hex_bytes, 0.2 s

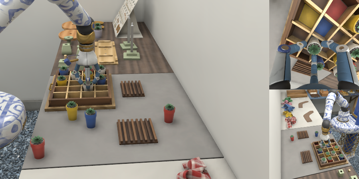R -188 568 1221, -1 100 0, -16 0 99, 47, tips 0 -32 146, 27 15 146, -27 16 147. Base. Camera 639, 1 44 90, 100 -2 0

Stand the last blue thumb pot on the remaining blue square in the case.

8027A171B800800800A6E8007F4800800800800800800800800800800
